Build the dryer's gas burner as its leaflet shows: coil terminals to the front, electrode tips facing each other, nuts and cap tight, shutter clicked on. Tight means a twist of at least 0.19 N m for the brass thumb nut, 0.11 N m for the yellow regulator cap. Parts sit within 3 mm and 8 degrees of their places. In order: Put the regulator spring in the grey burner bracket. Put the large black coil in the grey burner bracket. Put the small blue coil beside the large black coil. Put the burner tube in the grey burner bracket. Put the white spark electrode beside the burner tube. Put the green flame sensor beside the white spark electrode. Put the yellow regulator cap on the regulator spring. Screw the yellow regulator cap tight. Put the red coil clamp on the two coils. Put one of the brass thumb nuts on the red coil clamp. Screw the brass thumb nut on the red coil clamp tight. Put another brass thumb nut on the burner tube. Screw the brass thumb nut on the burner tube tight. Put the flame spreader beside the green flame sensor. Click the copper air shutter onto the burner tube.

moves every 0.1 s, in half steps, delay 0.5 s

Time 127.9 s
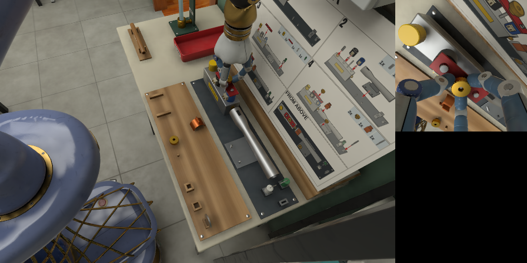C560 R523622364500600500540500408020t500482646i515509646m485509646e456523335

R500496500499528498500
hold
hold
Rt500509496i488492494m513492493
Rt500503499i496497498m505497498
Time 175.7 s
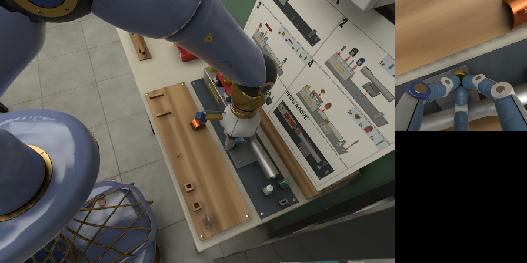C560 R526638323500600500530500596006t500489647i509505647m491505646e473520297

R498500501500382500500
R500500500501382502500
R500502500503388501500
R500508500502430499500e509518474
R500514500500480500500
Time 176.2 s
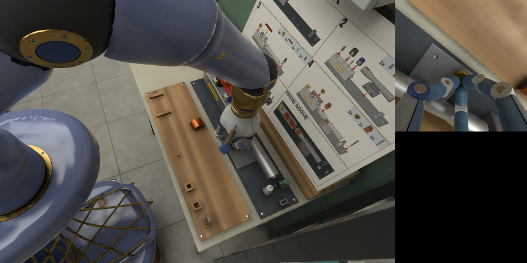C560 R526638323500600500430500571006t500489647i509505647m491505646e476523288

R498512501500544500500
R498510501500592500500
R497510499500616500500
R497510499499622503500
R497510499499622503500
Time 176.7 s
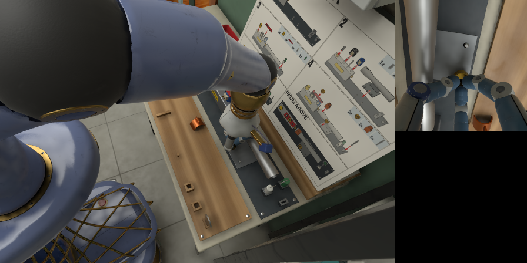C560 R527639323500600500400500495005t500490647i509505647m491505646e478527281

R497510499501622502500
R497510502500622500500
R497510502498624501500m500500501
R497510502501624502500i500501501
R497510502501622502500
